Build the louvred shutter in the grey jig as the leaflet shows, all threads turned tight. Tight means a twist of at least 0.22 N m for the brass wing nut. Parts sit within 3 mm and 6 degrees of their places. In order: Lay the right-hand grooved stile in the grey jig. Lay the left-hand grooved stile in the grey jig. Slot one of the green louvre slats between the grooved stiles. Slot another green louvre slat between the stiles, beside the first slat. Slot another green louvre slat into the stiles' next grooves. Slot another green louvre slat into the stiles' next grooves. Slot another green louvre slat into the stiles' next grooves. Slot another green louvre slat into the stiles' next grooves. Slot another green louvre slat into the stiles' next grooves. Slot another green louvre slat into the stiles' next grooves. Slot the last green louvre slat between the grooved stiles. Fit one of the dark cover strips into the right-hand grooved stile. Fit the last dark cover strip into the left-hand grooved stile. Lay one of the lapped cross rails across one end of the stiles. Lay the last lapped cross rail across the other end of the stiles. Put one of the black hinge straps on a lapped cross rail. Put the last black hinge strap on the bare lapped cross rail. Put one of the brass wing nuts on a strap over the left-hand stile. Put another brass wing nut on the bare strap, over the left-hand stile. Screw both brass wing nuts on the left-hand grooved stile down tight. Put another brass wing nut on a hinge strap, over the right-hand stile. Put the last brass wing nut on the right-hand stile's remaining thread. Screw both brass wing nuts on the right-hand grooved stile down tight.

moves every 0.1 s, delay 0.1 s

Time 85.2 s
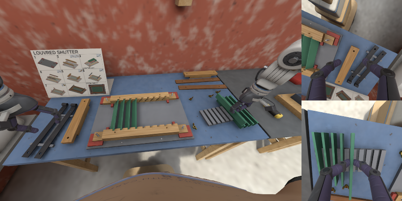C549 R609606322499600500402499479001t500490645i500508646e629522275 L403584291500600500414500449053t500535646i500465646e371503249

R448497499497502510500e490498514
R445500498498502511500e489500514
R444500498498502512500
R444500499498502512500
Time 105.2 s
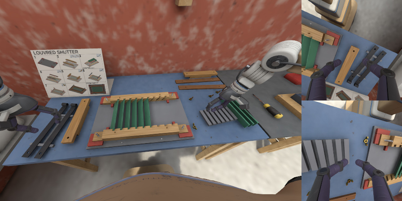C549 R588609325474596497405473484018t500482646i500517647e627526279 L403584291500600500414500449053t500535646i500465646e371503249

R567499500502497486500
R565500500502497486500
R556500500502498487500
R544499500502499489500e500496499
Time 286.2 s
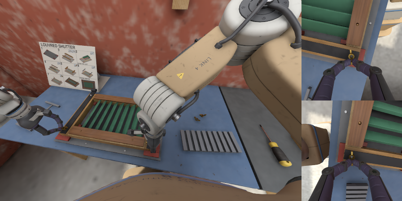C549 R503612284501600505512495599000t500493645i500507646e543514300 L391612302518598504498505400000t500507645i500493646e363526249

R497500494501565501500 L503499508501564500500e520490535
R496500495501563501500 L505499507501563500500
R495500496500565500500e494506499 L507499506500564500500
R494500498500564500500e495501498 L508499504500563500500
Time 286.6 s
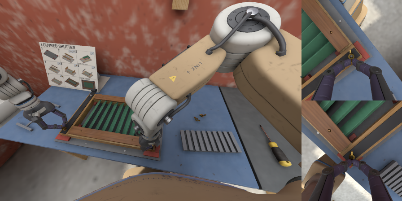C549 R501613281505600502591495542000t500494645i500507646e540518300 L392612305514598487414505449000t500507645i500493646e373521265

R494500499500564500500e498503500 L509499502501563500500
R494500501500564500500e500508502 L510499500501563500500
R495500502501563500500e501504502 L510499499500562500500e517495515
R496500503501564500500e503505503 L509499497500563500500
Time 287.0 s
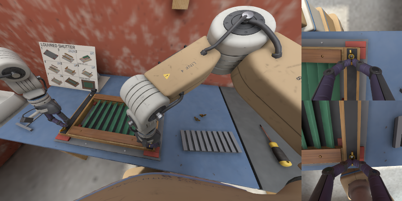C549 R498612281505600497590494457000t500494645i500508646e540519300 L395612306499598482406505533000t500507645i500493646e381517273

R496500505501565500500e507508506 L509499495500564500500
R498500505500564501500e507503504 L508499493500563500500e502496500
R499500506500564500500e508502504 L506499492500563500500
R501499506500564500500e510504505 L504499491500563499500
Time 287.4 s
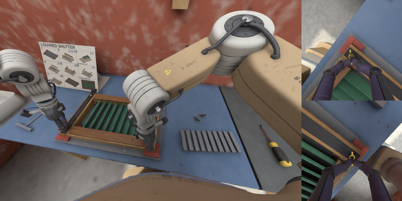C549 R497612283502600495533495406000t500494645i500508646e542520301 L397612304486598488458505590000t500507645i500493646e383515274

R502499506501565500500e510503505 L503499490500563499500e488501488
R504500505501564500500e509503504 L500499490500563500500
R505500505500563500500e510503504 L498499490500563500500e478510479
R506499504500564500500e509499503 L497498491500563500500e475512474
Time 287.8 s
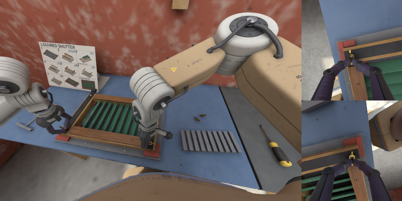C549 R497612285497600496447495415000t500494645i500508646e545521303 L397612301482598503544505590000t500507645i500493646e379514269

R507499503500564500500e507501503 L495499492500563500500e474514469
R507499501500564500500e505500502 L493498494500563500500e475516466
R507499500500563500500e503497500 L493498496500563500500e476520465
R507499498500564500500e501498500 L492498498500564500500t500478488i500533477e479522466
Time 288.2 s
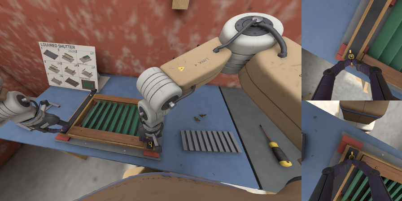C549 R500612287495600500400495499000t500494645i500508646e549521304 L395612299493598517599505512000t500507646i500493646e366522253

R507498497500559500500 L492498499500560500500
R505498498500539500500t500522488i500465476 L495498500500539500500
R503499499500516500500 L499498499500516500500
hold
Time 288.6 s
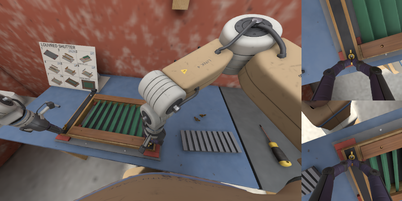C549 R502613286496600503415495553000t500493646i500507646e549522304 L393613299504598518590505457000t500507646i500493646e362526245

L501498499
R501498499
L501497499
R501497499 L501496499
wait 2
R501499499 L501498499
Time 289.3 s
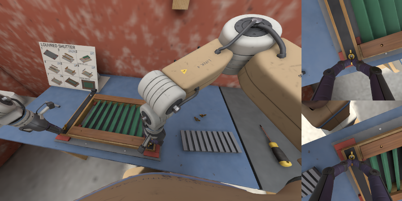C549 R502613286496600503415495553000t500493646i500507646e549522304 L393612299504598518590504457000t500507646i500493646e362526245

hold
hold
R501498499
R501499499 L501498499
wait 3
Rt500521488i500466478 Lt500479488i500532479
Rt500511495i500482491 Lt500490495i500517492
Rt500499500i500500501 Lt500501500i500500501
Rt500498500i500502500 Lt500502500i500498500
Rt500496500i500504500 Lt500504500i500496500
Rt500491500i500509499 Lt500508500i500492499
Rt500490500i500509499 Lt500509500i500491500
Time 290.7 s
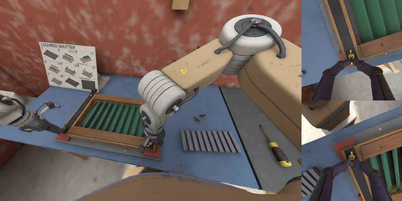C549 R501612286496600503415495553003t500491646i500510647e549522304 L393612299504598518590505457003t500510646i500491646e362526245

Rt500493500i500506500 Lt500506500i500494500
Rt500498500i500502500 Lt500502500
R501495499500491500500 L502495499500491501500
R500489500500477500500t500501500 L504488498500477501500t500499500
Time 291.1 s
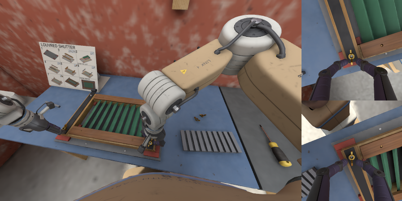C549 R501613286496600502415495553019t500482646i500517647e549522304 L393612299503598518590505457018t500518646i500483646e362526246

R498487501500461500500 L507486499500461500500
R497490500500450500500 L508489501498450500500
R496494498500444499500e496489495 L508494503497444499500e517485532
R496497497500441499500e493490495 L507496504497441499500
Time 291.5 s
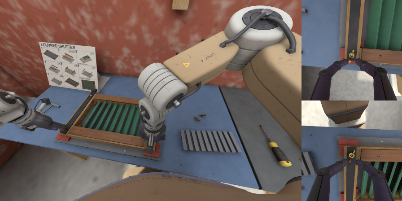C549 R500609287495600500400495507018t500482646i500517646e550519304 L394609299495599516600504504017t500517646i500483646e365523251

R497498496501441499500e493490495 L505498504498441498500
R498498496501440500500e492490494 L503498504498440497500e516491521
R499499495501440500500e491490493 L502498504499440497500e513494516
R500499495500442500500 L501497505500441498500e508500512
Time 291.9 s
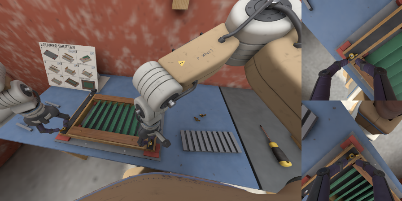C549 R499608285498600498428497431018t500483646i500517646e547514301 L396608301489599505564503576017t500517646i500483646e371518261

R501499495501441499500 L500499503500441497500e504503507
R502498496501441500500 L498499502501441497500e503498503
R502499497501441500500 L497498501502441498500
R503499497501440500500 L498497501502440498500
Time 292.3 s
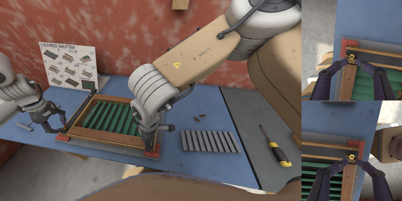C549 R499608284500600498513498401018t500483646i500517646e543509297 L395608302494600496477502597017t500517646i500483646e373518264

R504499498501441501500 L498498499502441498500
R503499499500442501500 L498499498503442499500e493505492
R503499500501442501500 L499499498503442500500
R503498500501441501500e498489493 L500498497503441500500
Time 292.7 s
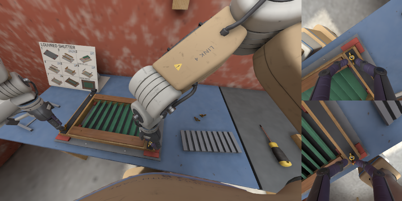C549 R500608284501600499582499443018t500483646i500517646e542505295 L394608303499600497412501548017t500517646i500483646e371520260

R502498500500441501500 L501498497503441501500e496503495
R502499499500440500500e498495496 L501498498501441501500e500497498
R502499499500440500500e500501500 L501498499500441500500
R501499499500441500500 L501499499500441500500
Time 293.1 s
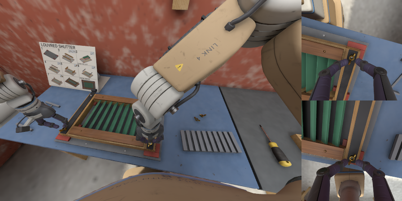C549 R500608284500600500597500523018t500483646i500517646e542503294 L394608302500600500405500468017t500517646i500483646e370520259

R501499500500441500500e500501501 L501499499500440500500
R501499499500441500500 L501499499500440500500e501500502
R501499499500441500500e500500500 L501498499500441501500e502495502
R501499499500441500500e501503502 L501498499500442501500
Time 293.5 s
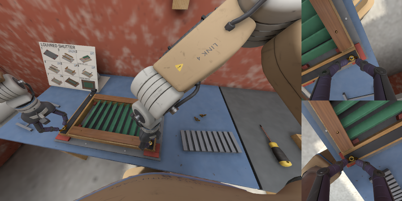C549 R500608284500600500557500582018t500483646i500517646e541502293 L394608302500600500452500412017t500517646i500483646e369521259

R501504499500442500500 L502504499500442500500
R501512499500441500500e497514507 L501512499500440500500
R501513499500455500500 L500513498500455500500
R501507499500477500500 L501506499500478500500
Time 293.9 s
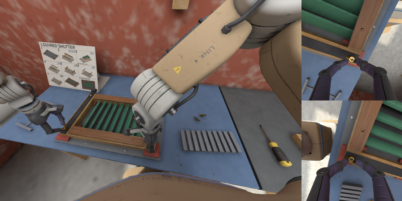C549 R500612284500600500469500595018t500483646i500517646e540506295 L394612302500600499541499409017t500517646i500483646e369524260

L502500499
hold
hold
R501499499500516500500 L501498499501516500500
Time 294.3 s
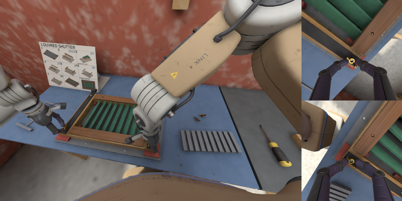C549 R500613284500600500459500591018t500483646i500517646e540506295 L394613302500600500550500413017t500517646i500483646e369524260

R501499499500540500500 L501498499501539500500e502496501
R501499499500557501500 L501499499500556500500
R501499499500562501500 L501498499500563500500
R501499499500561500500 L501498499500563500500e502495502
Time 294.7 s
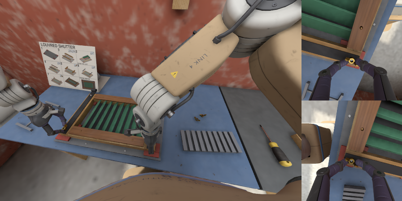C549 R500613284500600500515500599019t500482646i500517646e542510298 L394612302500600500495500400018t500517646i500483646e369522260

R501499499500562500500 L501499499500563500500
R501499499500563500500 L501499499500563500500i500501501
R501499499500563500500i500499500 L501498499500563500500
R501499499501564500500 L501498499500564500500e503494502
